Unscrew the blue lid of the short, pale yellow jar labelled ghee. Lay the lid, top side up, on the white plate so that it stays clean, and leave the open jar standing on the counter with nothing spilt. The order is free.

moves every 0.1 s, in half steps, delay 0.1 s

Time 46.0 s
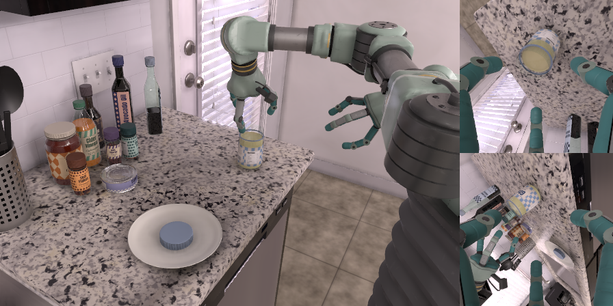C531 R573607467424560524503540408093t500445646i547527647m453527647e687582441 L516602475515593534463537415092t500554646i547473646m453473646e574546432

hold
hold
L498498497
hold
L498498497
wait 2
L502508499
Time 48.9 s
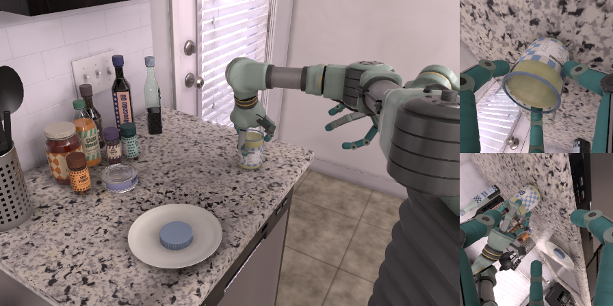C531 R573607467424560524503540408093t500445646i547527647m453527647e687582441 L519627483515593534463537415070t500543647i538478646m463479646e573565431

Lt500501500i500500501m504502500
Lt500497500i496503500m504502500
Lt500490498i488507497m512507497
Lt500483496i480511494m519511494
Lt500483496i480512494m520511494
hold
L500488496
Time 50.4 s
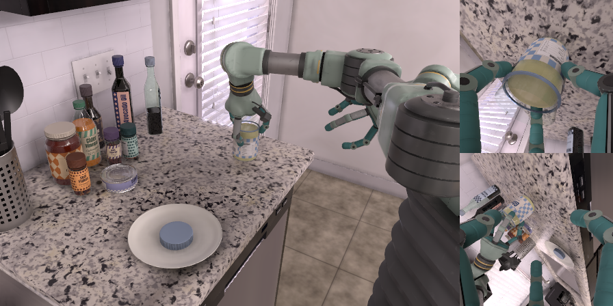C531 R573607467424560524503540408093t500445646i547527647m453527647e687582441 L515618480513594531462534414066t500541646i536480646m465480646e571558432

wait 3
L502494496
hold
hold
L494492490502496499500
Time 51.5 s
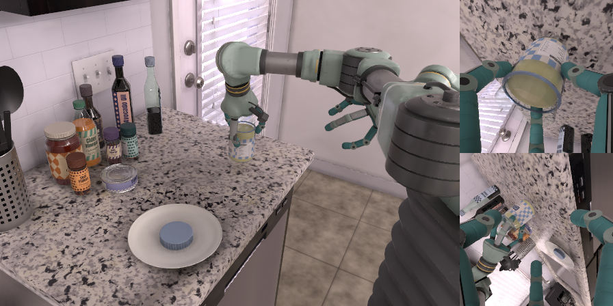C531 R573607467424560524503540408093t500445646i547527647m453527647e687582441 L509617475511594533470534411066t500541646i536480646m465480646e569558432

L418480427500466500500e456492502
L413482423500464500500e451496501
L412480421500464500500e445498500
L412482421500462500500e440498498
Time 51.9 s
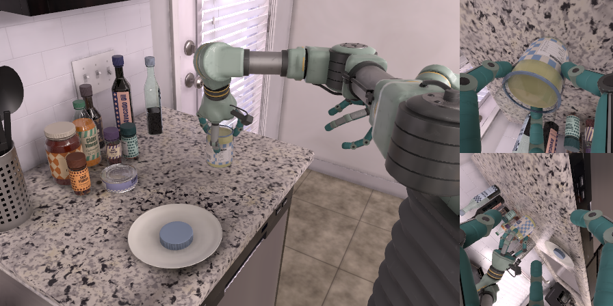C531 R573607467424560524503540408093t500445646i547527647m453527647e687582441 L493614462503594534491535407066t500541646i536480646m465480646e561556433

L411482424500462500500e436498496
L412482426500462500500
L410484427498462501500
L410486427498464501500
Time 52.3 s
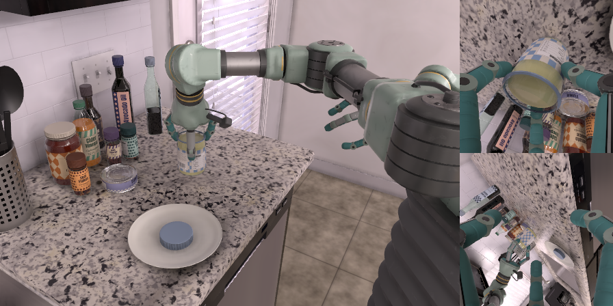C531 R573607467424560524503540408093t500445646i547527647m453527647e687582441 L478612450496594534511534407066t500541646i536480646m465480646e552555432

L409488428500464500500
L408490431501462502500
L406492432501462502500
L406496434501462502500
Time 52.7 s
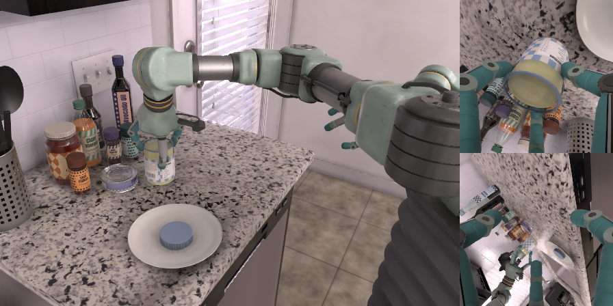C531 R573607467424560524503540408093t500445646i547527647m453527647e687582441 L457612436487594532536534413066t500541646i536480646m465480646e534558428

L404500436501464502500e418524465
L405508440500462500500e420526461
L406516446500464500500e424534456
L420528456499466503500e435544458
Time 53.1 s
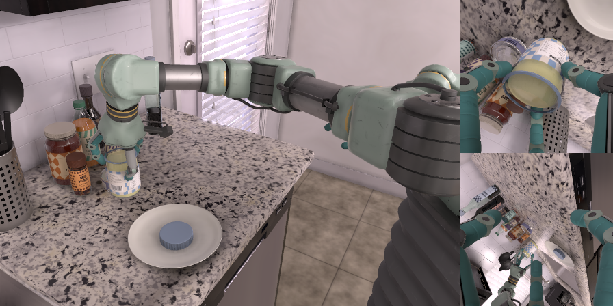C531 R573607467424560524503540408093t500445646i547527647m453527647e687582441 L438614425481594527556534424066t500541646i536480646m465480646e519563421

L435536468499472503500e452546462
L457538480501476502500e470540472
L475536487501482502500
L491530494
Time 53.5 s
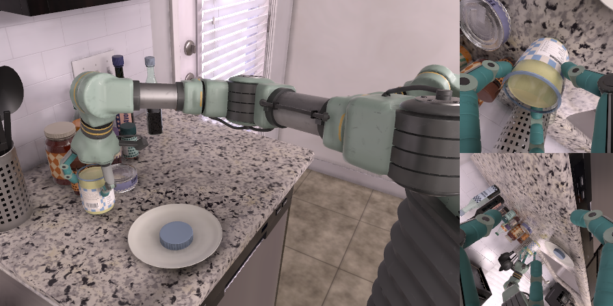C531 R573607467424560524503540408093t500445646i547527647m453527647e687582441 L428622421476594524567534434066t500541646i536480646m465480646e512570415

L498522497501496502500
L502512496
L502506496t500488497i485508496m514509496
Lt500496499i495503499m505503499
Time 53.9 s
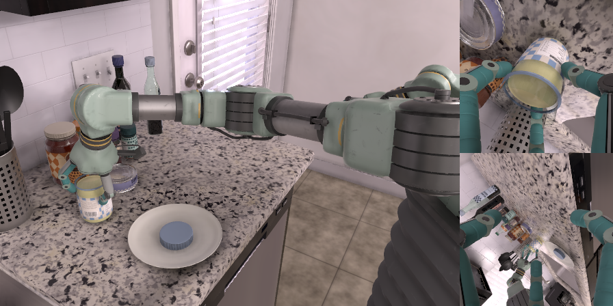C531 R573607467424560524503540408093t500445646i547527647m453527647e687582441 L427627420475594524568534436066t500541646i536480646m465480646e512573414

L503496498t500501500i501500500m499500500
Lt500502500i502499500m498499500
Lt500502500i503498500m497498500
Lt500503500i503497500m497497500
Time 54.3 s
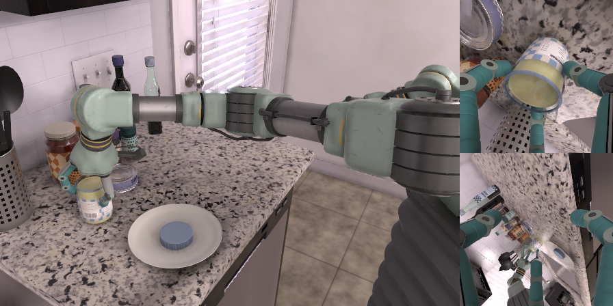C531 R573607467424560524503540408093t500445646i547527647m453527647e687582441 L427627420475594524568535436072t500545647i538479646m462479646e512573414

Lt500511500i508494500m491494500
Lt500509500
hold
Lm497498500
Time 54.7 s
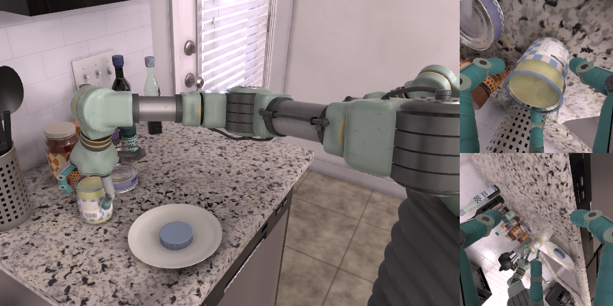C531 R573607467424560524503540408093t500445646i547527647m453527647e687582441 L427627420475594524568535435089t500554647i545474646m455474646e512573414

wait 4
L504496500
hold
hold
hold
L506488494
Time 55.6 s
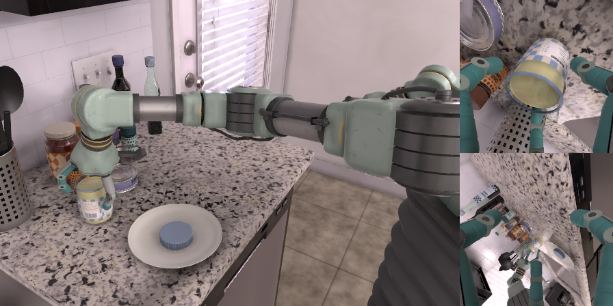C531 R573607467424560524503540408093t500445646i547527647m453527647e687582441 L427627421475594524568535435092t500554647i546473646m453473646e512573414

L509476492
L516454488
L526436481
L538416471
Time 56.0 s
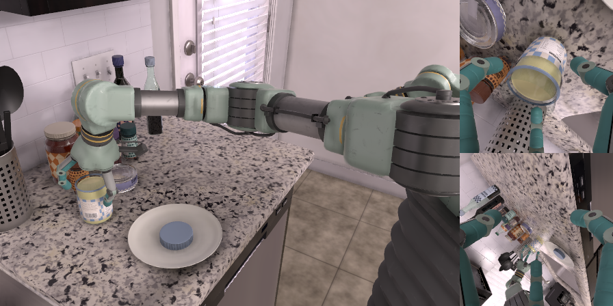C531 R573607467424560524503540408093t500445646i547527647m453527647e687582441 L429620419475594524568535435092t500554647i546473646m453473646e513569417

L551406460
L562408456
L570422453
L567442457
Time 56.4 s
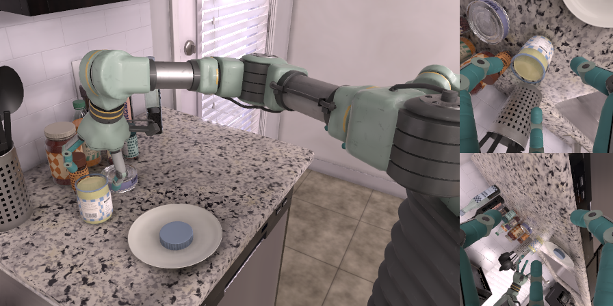C531 R573607467424560524503540408093t500445646i547527647m453527647e687582441 L438606413474594524568535436092t500554647i546473646m453473646e518560421

L559462462
L541478471
L529488482
L515492490499500498500
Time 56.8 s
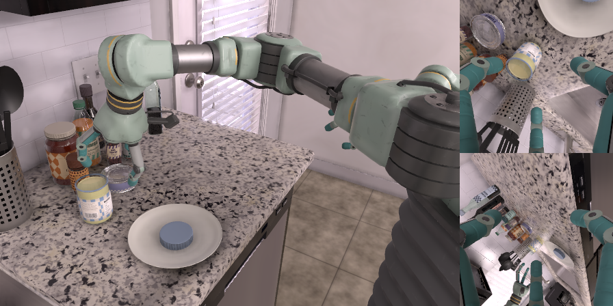C531 R573607467424560524503540408093t500445646i547527647m453527647e687582441 L448599406474594524568535436092t500554647i546473646m453473646e524550425

hold
L503496498
hold
hold
